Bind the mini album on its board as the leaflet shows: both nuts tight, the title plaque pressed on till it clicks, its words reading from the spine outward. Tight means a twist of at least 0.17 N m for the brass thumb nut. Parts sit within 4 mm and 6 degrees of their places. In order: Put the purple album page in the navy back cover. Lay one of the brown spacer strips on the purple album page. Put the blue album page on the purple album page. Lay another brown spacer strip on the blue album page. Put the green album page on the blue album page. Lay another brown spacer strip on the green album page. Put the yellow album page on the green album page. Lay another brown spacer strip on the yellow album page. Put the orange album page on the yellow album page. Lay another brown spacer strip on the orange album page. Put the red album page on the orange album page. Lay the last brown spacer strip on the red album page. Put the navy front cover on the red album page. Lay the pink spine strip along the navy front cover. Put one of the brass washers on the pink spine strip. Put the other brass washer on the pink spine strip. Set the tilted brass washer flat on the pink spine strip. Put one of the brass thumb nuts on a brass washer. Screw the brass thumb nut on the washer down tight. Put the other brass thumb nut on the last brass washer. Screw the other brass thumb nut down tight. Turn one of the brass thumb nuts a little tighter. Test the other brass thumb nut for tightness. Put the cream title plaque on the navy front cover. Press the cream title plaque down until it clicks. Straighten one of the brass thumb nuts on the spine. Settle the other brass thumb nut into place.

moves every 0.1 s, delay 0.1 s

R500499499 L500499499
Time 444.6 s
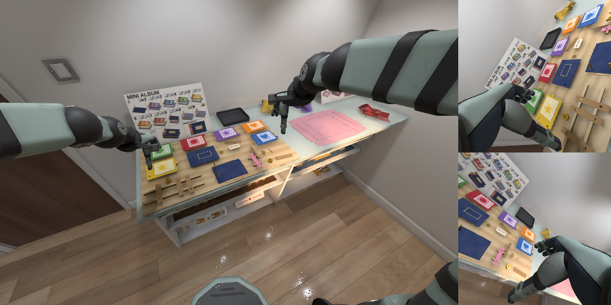C545 R541566354500600500494500600081t513490603i518589604m503589605r489590602e557503259 L438592340501600501506501400081t513510603i518411604m503411605r489410602e419510255

B502497503
B509490511
B517480521
B525471530
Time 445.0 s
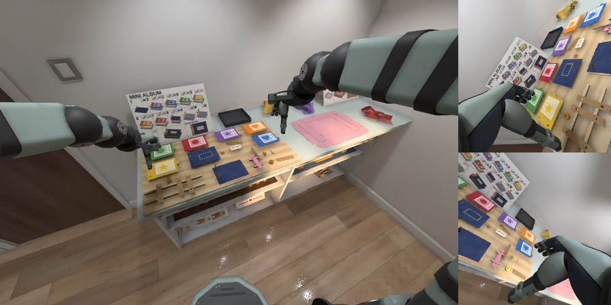C544 R541565355501600501494499600081t513490603i518589604m503589605r489590602e558503260 L438592340501600501506501400081t513510603i518411604m503411605r489410602e420510256

B532464538
R504501501 B538458544
B541455548
B542454549
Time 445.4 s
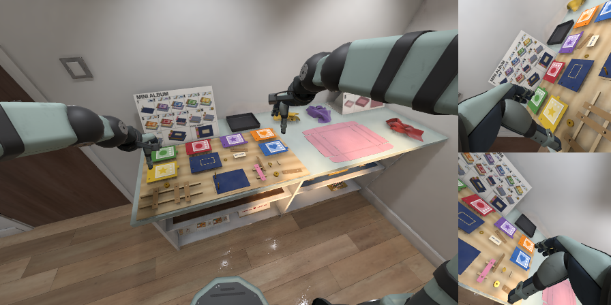C545 R541566355500600500494500600081t513490603i518589604m503589605r489590602e557503260 L438592340501600500506500400081t513510603i518411604m503411605r489410602e419510256

B540456547
B537459545
B533464539
B526471531
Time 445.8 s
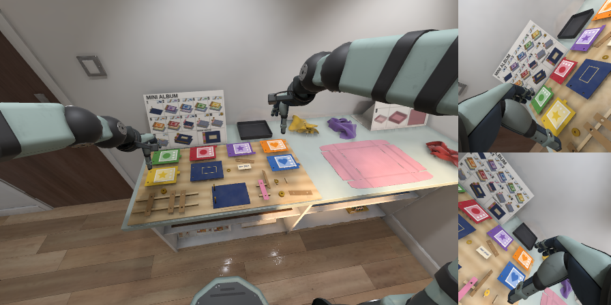C545 R541566354500600500494500600081t513490603i518589604m503589605r489590602e555503256 L437592340500600500506500400081t513510603i518411604m503411605r489410602e417510254

B518480522
B509489512
L497499496
hold
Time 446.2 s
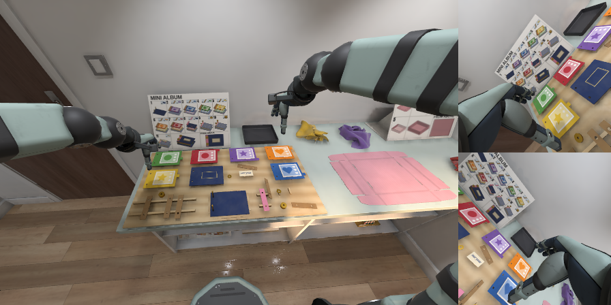C545 R541566353500600500494500600081t513490603i518589604m503589605r489590602e556502257 L437592339500600500506500400081t513510603i518411604m503411605r489410602e418510253

hold
hold
hold
hold
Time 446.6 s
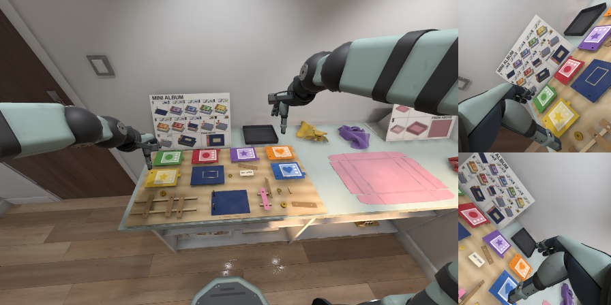C545 R541566354500600500494500600081t513490603i518589604m503589605r489590602e557503260 L438592340501600501506501400081t513510603i518411604m503411605r489410602e419510255

hold
hold
hold
hold
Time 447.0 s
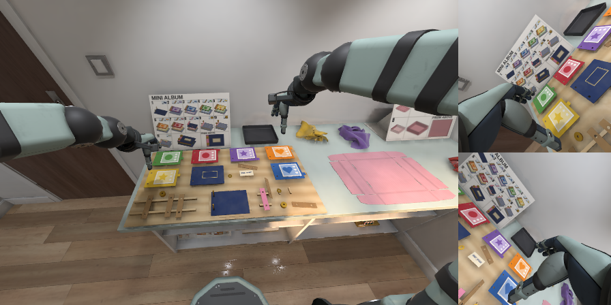C545 R541566354500600500494500600081t513490603i518589604m503589605r489590602e557503259 L438592340501600501506501400081t513510603i518411604m503411605r489410602e419510255

Lm500501500
Li498500500m500513500r500507501
Li497500500m500540488r500532497
Li496500500m501547471r501553476
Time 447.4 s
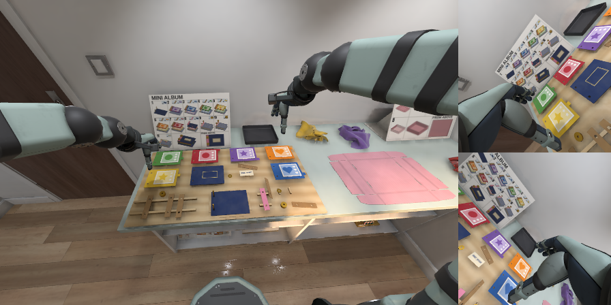C545 R541566354500600500494500600081t513490603i518589604m503589605r489590602e557503259 L438592340501600500506500400081t513510603i517411604m503418605r489414603e419510255

Li497500500m502537460r502548460
Li498500500m502517468r502525458
Lr501506474
hold
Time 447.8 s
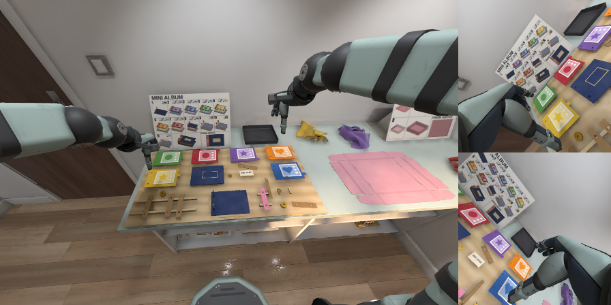C545 R541566354500600500494500600081t513490603i518589604m503589605r489590602e557503259 L438592340501600501506500400061t513510603i513411604m505462568r491467567e419510255

Lm500500498r500500496
Rt500499500i500501500
Rt500494498i500507497m500504498r500502499
Rt498487493i500515492m500511494r500508496
Rt500483489i500517489m500517489r500513492
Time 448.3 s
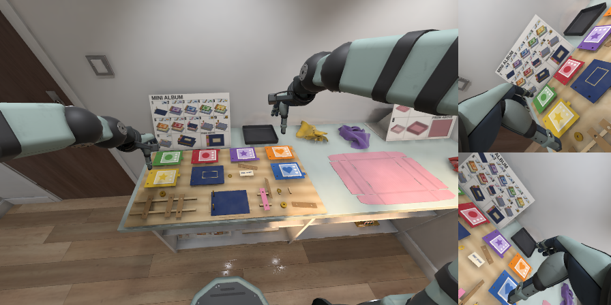C545 R541566354500600500494500600081t512489603i518590604m503590605r489590602e557503259 L438592340501600500506500400061t513511603i513411604m505463562r492467555e419510255

Rt500484488i500515489m500517488r500514491
Ri500510491r500514490
Ri500508492m500506495r500510492
Ri500505494
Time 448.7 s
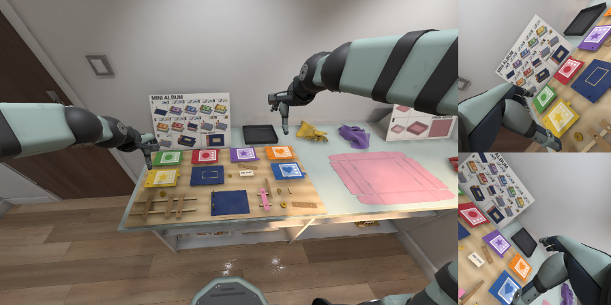C545 R541566354500600500494500600081t512471592i518605596m503607594r489604594e557503259 L438592340501600500506500400061t513511603i513411604m505463562r492467555e419510255

Ri500502497
R499502500t501503502i500493505m500496503r500494504 L500501498500502500500t500497501i500503501
R497507503501500500500t501505504i500493505m500495504r500494504 L498504497500506500500t500493501i500507501
R493515508502500500500m500495504r500495504 L494511495500512500500t500491499i500510498
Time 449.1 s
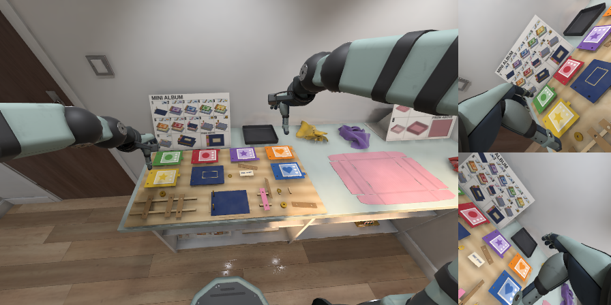C545 R541566354500600500494500600081t512469590i518610590m503610591r489610588e557503260 L438593340501600500505500400060t513510603i513412604m505463562r492467555e418510255

R488524514502500500500i500496503m500495504r500496503 L491518492500520500500t500490494i500510493
R483533519503500500500 L487524490500527500500t500489489i500510489
R481539522504500501500t499501501 L485529488500532500500t500489488i500509489
R480541523505500501500t499502502 L484531486500534500500t500490491i500509493
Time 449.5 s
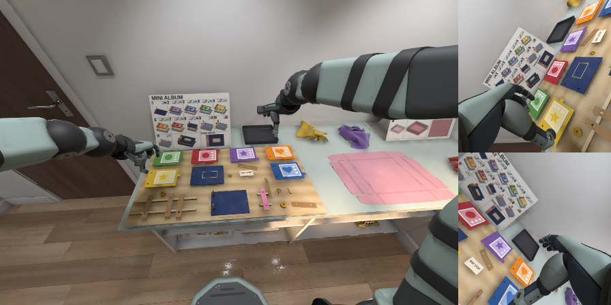C545 R536577361500600503494497600081t513474594i518603596m503604597r489604593e553506268 L434600337500600500476500403040t513497599i513426599m505463562r492467555e408516254

R481541524505500500500t499500500i500499501 L485530486500535500500t500490495i500509496
R481542524505500500500t500503502i500497502m500498501 L486530486500535500500t500499500i500501500
R481542524505499501500t500501500i501500500m500499500 L485530486500535500500t500498500i500501500
R481543523504499501500i500501499m501500500 L485529487500535500500t500498500i500501500
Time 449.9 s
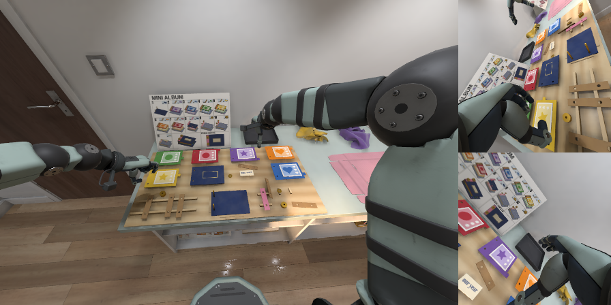C545 R527595372500600510494490599081t512475595i517601597m503603597r489603594e547515282 L427614331501600500431500428024t513486591i513436592m505463562r492467555e398526256

R482542523504500501500m500501500 L486528488500533500500t500497499i500504499
R482542524505500501500m500501500 L488525488500529500500t500500499i500502499
R481541524505500501500 L491520490500524500500t500499500
R483537520504500500500 L494513493500517501500t500499499i500502499
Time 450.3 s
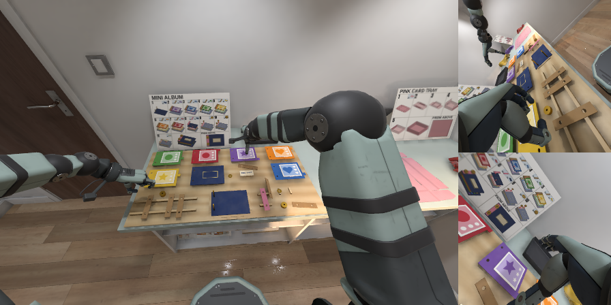C545 R518615383499599516493484598081t512477596i518602596m504603597r489603594e540530295 L421627326501600500405501470022t513485591i514437591m505463562r492467555e396534264

R487530516504500500500 L496508495500511501500t500501500i500501500
R490522512t501500500 L498505496500507500500t500501500i500500501
R494515508502500501500 L499503497500504500500t500498500i500502500m500500499
R496510504 L499501498500502500500t501499500i500500501m500500501
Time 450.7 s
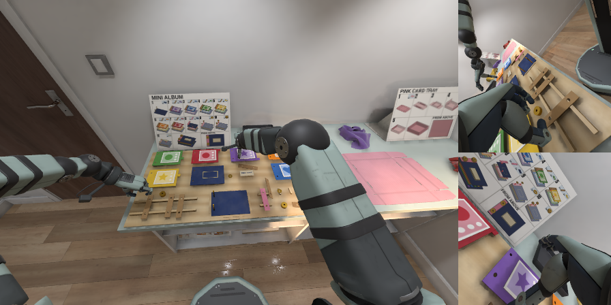C545 R511629391499598520493480598081t512476595i518602596m503603597r489603594e535546302 L418632323500600500401500489022t513485590i514438591m505463562r492467555e398537269

R498505502502500500500 L500500498500502500500i500501500m500500501
R500503501 L501500498t501500500i500499500m500500501
R500502501
L501500499
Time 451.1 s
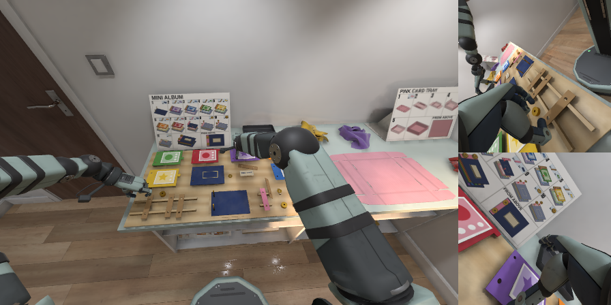C545 R510632393498597522493477597081t512477596i518602596m503603597r489603594e534550303 L418632323500600500400500492021t514484590i514439592m505463563r492467555e398537270

R501500499
R501500499
hold
hold
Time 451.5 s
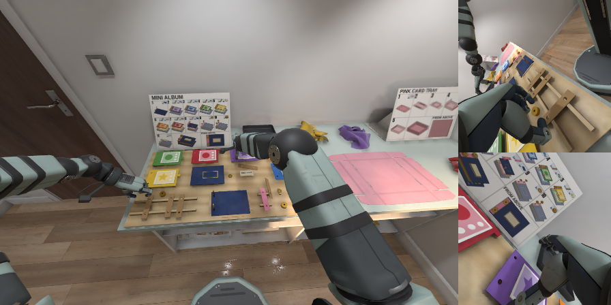C545 R509633394498597523493477597081t512477596i518602596m503603597r489603594e533551304 L418633323500600500400500492021t514484590i514438591m505463563r492467555e398538270

hold
hold
R501499498 L502498498
R502498497
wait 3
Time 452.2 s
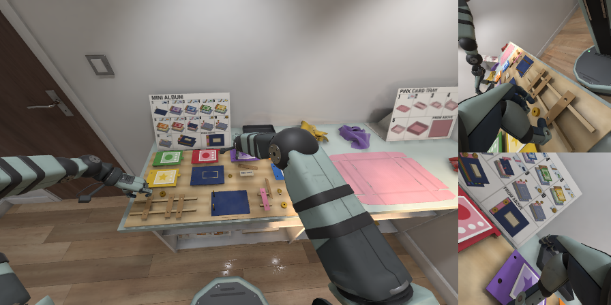C545 R510632393498597523493477597081t512477596i518602596m503603597r489603594e533550303 L418632323500600500400500492021t514484590i514438591m505463563r492467555e398537270

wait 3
R501505499
R501511500
R501518500
R501521500
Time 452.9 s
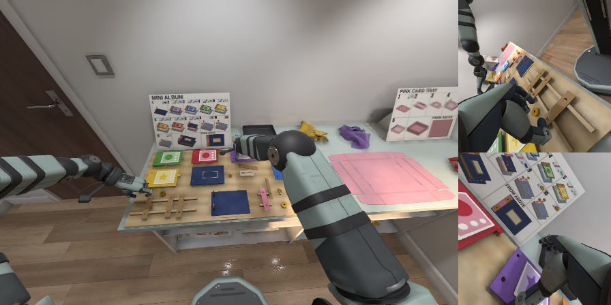C545 R510636394498597523493477597081t512477596i518602596m503603597r489603594e533552304 L418632323500600500400500492021t514484590i514438591m505463563r492467555e398537270

R500519499
R500513499
R501506499
hold
